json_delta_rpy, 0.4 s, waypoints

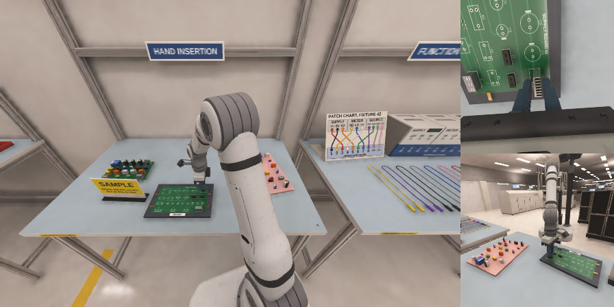R 540 103 52, 0 0 -100, 96 -30 0, 18. Base. Head -17 38. Camera 6 124 658, 75 -24 -61, -30 -95 0

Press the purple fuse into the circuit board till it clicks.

{"arm": {"position": {"x": 8.8, "y": -37.6, "z": 30.1}, "rotation": {"roll": 0.0, "pitch": 0.0, "yaw": 0.3}}, "base": {"forward": 0.1, "left": 0.0, "turn_left": 0.0}}
